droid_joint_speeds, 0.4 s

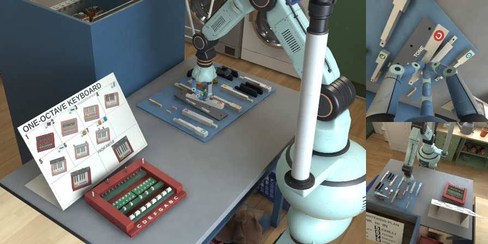R joints -2 35 102 -1 39 -101, 505 18 98, 0 -1 -100, -24 97 -1, 2, tips 0 -15 146, 6 2 146, -5 2 146. Torso joints 320. Base. Camera -576 1213 1140, 57 -57 -59, -70 -71 1

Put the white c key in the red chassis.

[-0.37, -0.09, 0.12, -0.06, -0.02, 0.48, 0.99, 0.000, 0.000, 0.000, 0.000, 0.000, 0.000, 0.000, 0.000, 0.000, 0.000, 0.000, 0.000, 0.000]
